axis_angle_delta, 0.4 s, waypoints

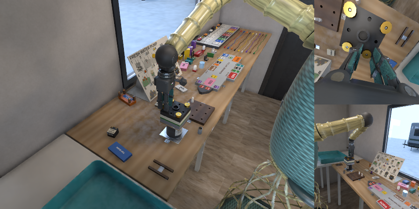R 607 122 195, 0 0 -100, -20 98 0, 31. Base. Camera 193 676 744, 50 -60 -63, -77 -64 0

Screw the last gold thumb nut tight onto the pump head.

position: 0.0 0.0 0.1; rotation: 0.06 0.15 -0.99 0.4; gripper: 1.2
base: 0.0 0.0 0.0
